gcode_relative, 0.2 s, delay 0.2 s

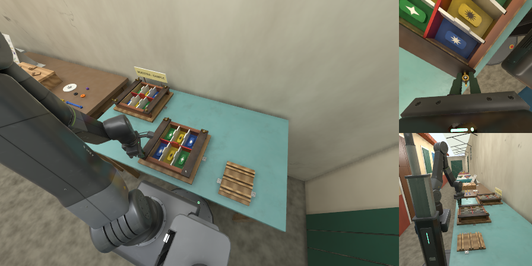R 234 -230 92, 0 1 -100, -62 78 1, 16. Base. Head -68 56. Camera -144 -67 710, 21 -52 -83, -93 -37 0

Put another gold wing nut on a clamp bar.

G91 G1 X-0.5 Y0.1 Z-0.2 A0.2 B0.1 C0.2 S41.8
